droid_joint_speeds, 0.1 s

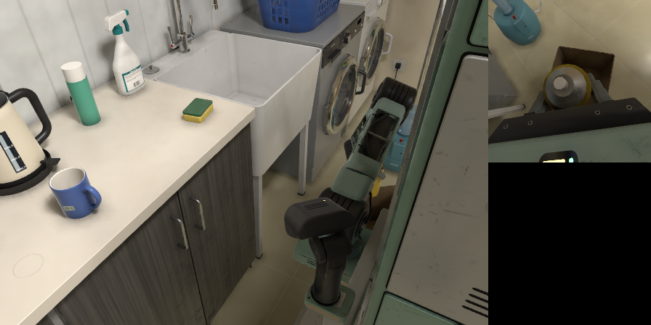R joints 95 57 21 110 -120 43 -35, 244 -699 478, -32 -57 -76, -88 48 1, 62. Torso joints 353. Camera 48 571 1510, 43 -65 -63, -85 -52 -5

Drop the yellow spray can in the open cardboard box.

[0.00, 0.02, 0.02, -0.03, 0.02, 0.01, -0.03, 0.53, -0.077]
